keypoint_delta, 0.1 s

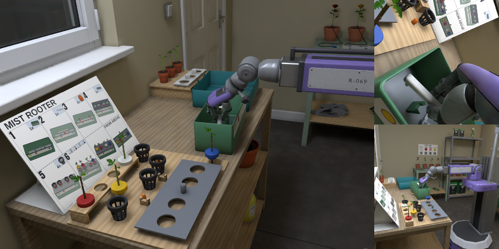R 94 513 1088, 11 93 34, -99 7 13, 9, tips 15 36 122, 23 60 122, 7 59 123, -8 28 65, -17 31 57. Camera 616, -2 44 90, 100 5 0

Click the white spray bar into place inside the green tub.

R502449501497492519515492515t501514495i499494498m499491496r500500497l501500501
